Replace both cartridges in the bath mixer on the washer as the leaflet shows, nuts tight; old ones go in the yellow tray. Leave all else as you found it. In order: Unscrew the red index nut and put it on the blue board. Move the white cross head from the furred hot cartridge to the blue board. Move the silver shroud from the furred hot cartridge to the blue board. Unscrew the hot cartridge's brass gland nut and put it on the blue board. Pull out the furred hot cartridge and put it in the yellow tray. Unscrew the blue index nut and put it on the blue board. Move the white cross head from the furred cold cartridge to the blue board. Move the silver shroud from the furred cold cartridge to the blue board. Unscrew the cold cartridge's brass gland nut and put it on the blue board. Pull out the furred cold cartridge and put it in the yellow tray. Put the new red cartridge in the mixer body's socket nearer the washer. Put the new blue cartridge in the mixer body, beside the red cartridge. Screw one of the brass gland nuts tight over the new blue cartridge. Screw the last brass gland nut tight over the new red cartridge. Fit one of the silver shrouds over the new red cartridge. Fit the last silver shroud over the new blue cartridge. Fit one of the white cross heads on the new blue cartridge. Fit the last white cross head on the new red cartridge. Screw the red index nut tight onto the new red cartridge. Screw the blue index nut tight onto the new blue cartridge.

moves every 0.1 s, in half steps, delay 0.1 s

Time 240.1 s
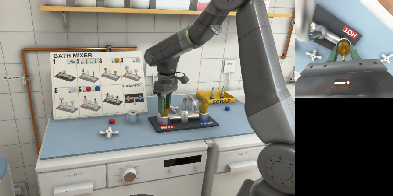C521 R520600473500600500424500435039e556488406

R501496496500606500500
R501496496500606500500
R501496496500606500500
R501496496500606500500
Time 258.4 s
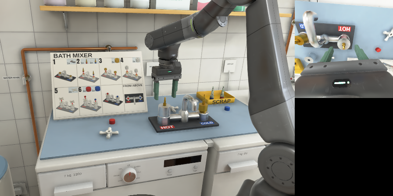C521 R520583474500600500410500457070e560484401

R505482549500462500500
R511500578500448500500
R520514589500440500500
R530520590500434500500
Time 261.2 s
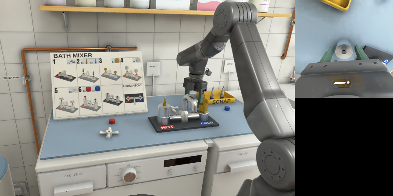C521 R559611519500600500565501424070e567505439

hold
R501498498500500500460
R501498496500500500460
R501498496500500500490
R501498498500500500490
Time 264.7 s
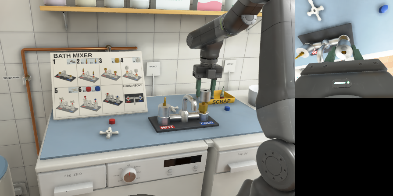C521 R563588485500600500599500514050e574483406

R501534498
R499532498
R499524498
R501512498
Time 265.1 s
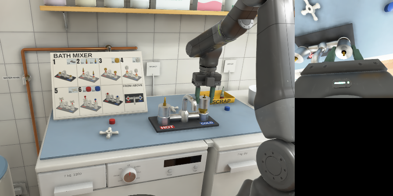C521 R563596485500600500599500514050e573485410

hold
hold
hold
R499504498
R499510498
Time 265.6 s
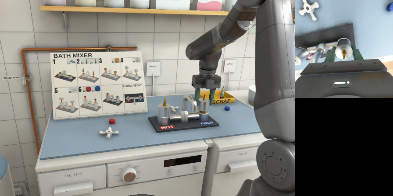C521 R563597485500600500599500514050e573485410

R501512498
R501510498
hold
hold
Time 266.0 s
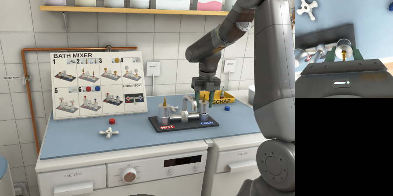C521 R563600485500600500599500514050e573486411

hold
R501500496500500500520
hold
hold
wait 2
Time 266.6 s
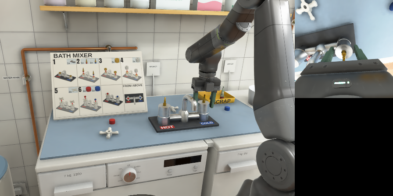C521 R563600485500600500599500514070e573486411

hold
R499484498
R499458498
R501438498
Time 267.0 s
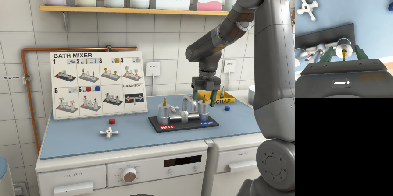C521 R563596485500600500599500514070e573485409

R501428498
R498432499500502500500
R493448504500504500500
R478468519500510500482
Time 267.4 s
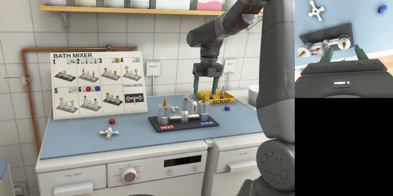C521 R563582486500600500599500512070e575482404

R455488539500516500500
R437504553500518500500
R431516559500522500500
R431526559502524501500
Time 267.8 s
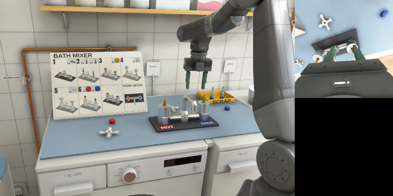C521 R550582497501600500600499498052e569488413

R433536558502524501500
R439548551499526502500
R447562545499526502500
R459568534502524501500
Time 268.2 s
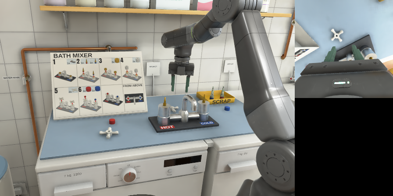C521 R537593509500600499598500478052e559498427

R473568521502522501500
R484558512502522501500
R493544504502520501500
R498528499502512501500
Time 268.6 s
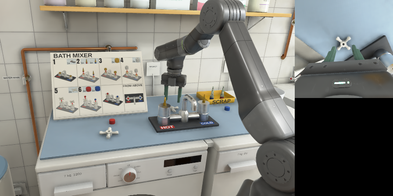C521 R532606513500600500593500462052e555505433

R501510498
hold
hold
R501516498
R501532498
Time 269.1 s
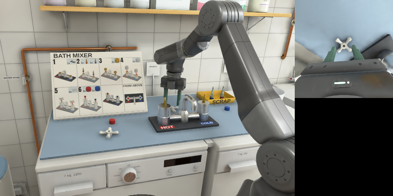C521 R532608513500600500592500461052e554506434

R501534496
R501524496
R501512498
R501502498500502500500
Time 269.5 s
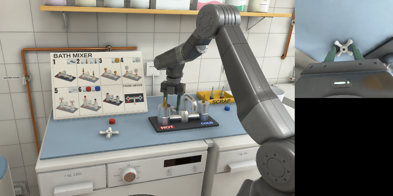C521 R532615513500600500592500461052e553508436

hold
R501498496500500500460
R501498498500500500460
R499498498500500500460
hold
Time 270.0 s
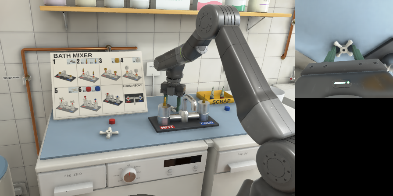C521 R532615513500600500592500460052e553508436

hold
R501498498500500500467
hold
hold
hold
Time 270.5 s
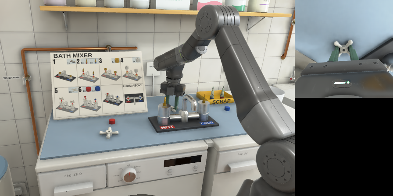C521 R532615513500600500592500460032e553508436

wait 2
R501472496
R504444495
R515422485502502501500
R526414476500504500500
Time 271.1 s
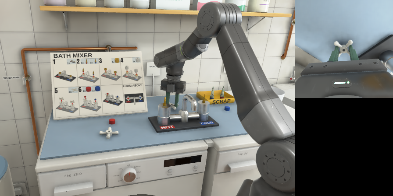C521 R533607512500600500592500460032e556503432

R537416465500504500500
R546426457500504500500
R554434449500506500500
R558442444500506500500
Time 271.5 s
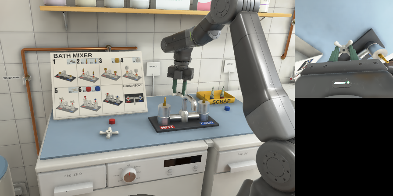C521 R542590505500600501590501457032e564492420

R561450441498506499500
R565460442498504499500
R562472445500504500500
R554484449500506500500
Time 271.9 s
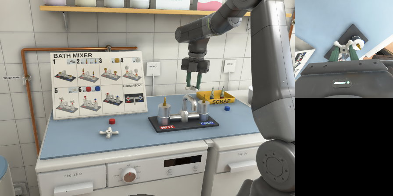C521 R556580492499600500588501453032e573484407

R538500461
R524512476499502498500
R512510489499502498500
hold
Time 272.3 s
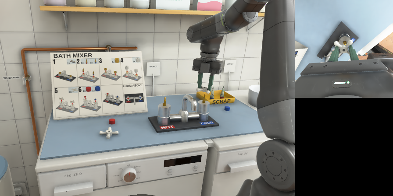C521 R563581485500600500587500451032e576482403

hold
R499508498
R501516498
R501518498
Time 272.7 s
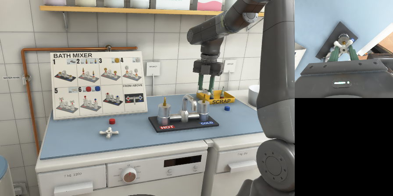C521 R563583485500600500587500451032e575482404

R501518498
R499518498502500501500
R499516498
R501508498
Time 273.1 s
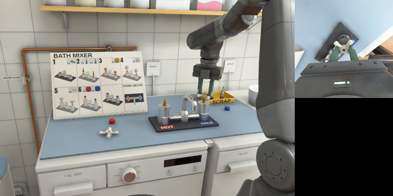C521 R563587485500600500587500451032e575483405

hold
R501498498
hold
R499500498
R499508498
R501516498
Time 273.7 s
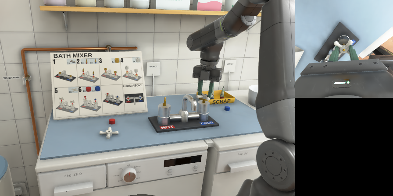C521 R563588485500600500587500451032e575483406

R501512498
hold
hold
R501500498500500500520
hold
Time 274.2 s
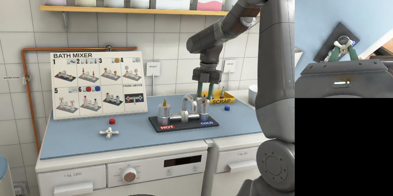C521 R563590485500600500587500451032e574483407

hold
hold
hold
hold
R499482496
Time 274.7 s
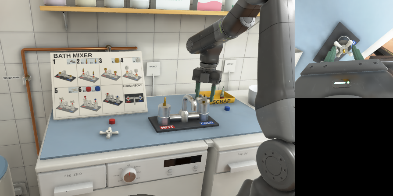C521 R563591485500600500587500451052e574484407

R499456496
R491440493
R478438490500502500500
R454450480500504500500
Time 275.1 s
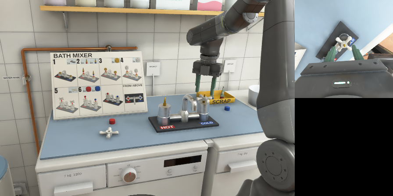C521 R561579484500600501587500450052e575481401

R423468470500504500500
R404486464500504500500
R401498461500504500500
R401504461499504502500
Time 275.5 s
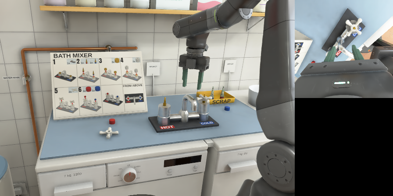C521 R542575477501600501585500447052e571481397

R401510461499506502500
R401516461499506502500
R401518461499504502500
R401520461500506500500
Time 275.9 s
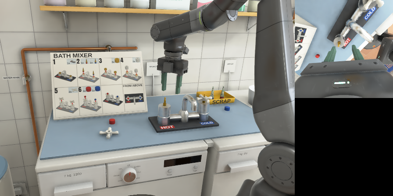C521 R519579469500600500583500444052e563482396

R403524462500506500500
R404528464499506502500
R404530464499506502500
R407532463499504502500
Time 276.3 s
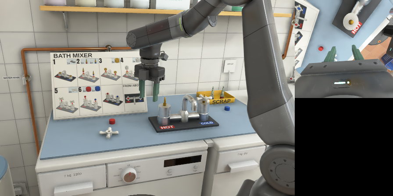C521 R497585461500600500580500440052e551486397

R409536463499504502500
R410542466499506502500
R412546466500506500500
R420552469500504500500
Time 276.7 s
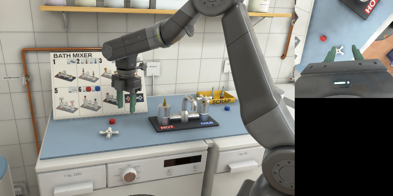C521 R477594453501600500577500437052e537493398

R433556472499504502500
R454554480501504502500
R476544491501504502500
R491530495
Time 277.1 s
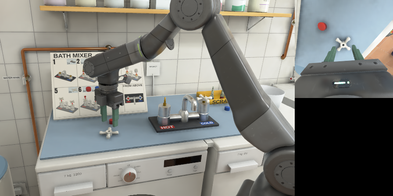C521 R466606449500600501575500434052e528500398

hold
hold
hold
hold
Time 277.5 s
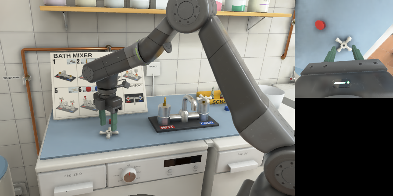C521 R465608449500600500575500434052e527500399

hold
hold
R502498501
R501498502
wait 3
R502516499
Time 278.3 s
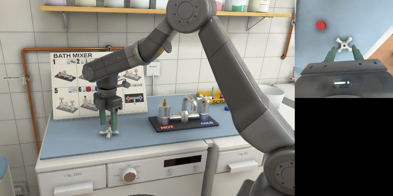C521 R465608449500600500575500434052e527500399

R502532499
R502534499
R502526499
R502514499
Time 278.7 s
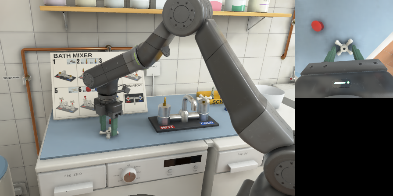C521 R465615449500600500575500434052e524503400

hold
hold
R502498499500500500460
R502498499500500500460
R502498501500500500460
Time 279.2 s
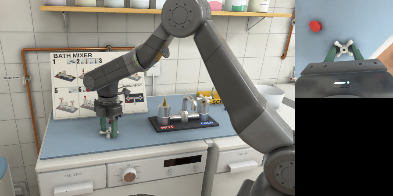C521 R466615449500600500575500434048e524503400

R502498501500500500460
R502500501500500500490
R501498498500500500490
R501498498500500500490
hold
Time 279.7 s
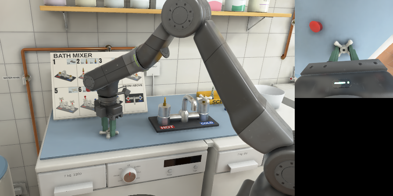C521 R465615449500600500575500434032e524503400

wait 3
R506480502
R513458504
R533444514500496500500
R555442524500494500500
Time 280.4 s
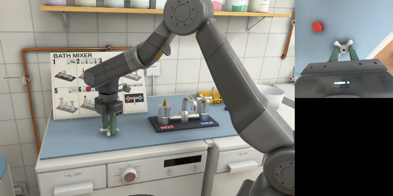C521 R467609450500600500576500435032e529499399

R572440531500494500500
R578440533500494500500
R580440533500492500500
R580442533500492500500
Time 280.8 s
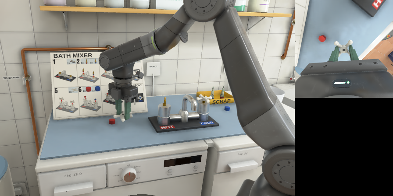C521 R483596457499600500579501439032e542491399

R582446534501492498500
R584448535501492498500
R584450535501492498500
R583454536500492500500
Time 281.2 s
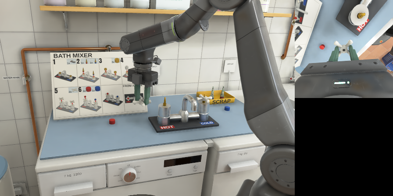C521 R501585465500600500583501444032e554486398

R580466533500492500500
R571482529501492498500
R550500521501494498500
R530516511500496500500
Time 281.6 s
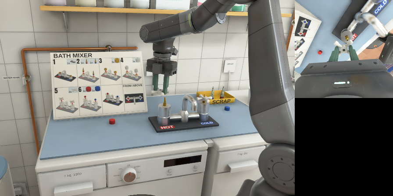C521 R518579472500600500586500449032e561484399

R513514504
hold
hold
hold
hold
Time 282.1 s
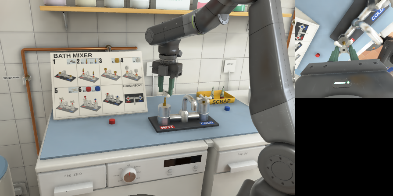C521 R520581473500600500587500450032e561484400

hold
R501498496
hold
R501498498500498500500
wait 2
R501506498
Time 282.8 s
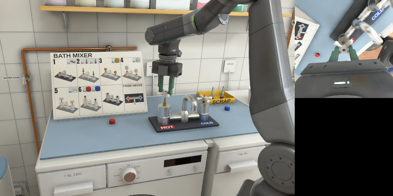C521 R520581473500600500587500451032e561484400

R501516496
R501520496
R501518498
R501516498
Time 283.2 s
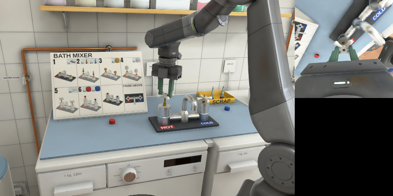C521 R520585473500600500587500451032e560484401

R502516499
hold
hold
R501498498
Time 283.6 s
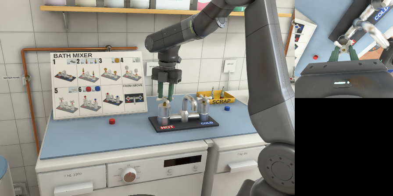C521 R520588473500600500587500451032e559485402

hold
R501500498
R501508498
R501516498
R501512498
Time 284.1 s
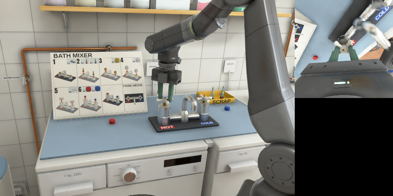C521 R520590473500600500587500451032e559485402

hold
hold
R501500498500500500520
hold
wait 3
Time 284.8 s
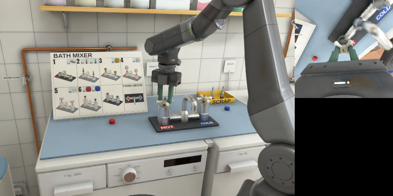C521 R520590473500600500587500451040e558486403

hold
R502484499
R502458499
R497446497500496500492
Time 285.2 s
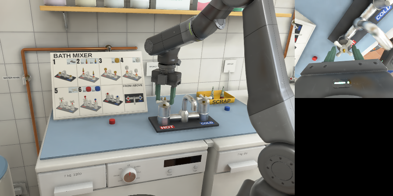C521 R520588473500600500587500451052e560485401

R484454497500486500500
R459474499500472500500
R428498498500460500500
R407518498500454500500
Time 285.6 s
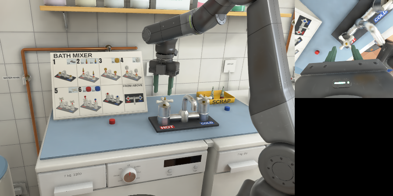C521 R513580473500600500594500465044e556486401

R402530499500450500500
R402538499502444501500
R404542500501442502500
R407546498499442502500
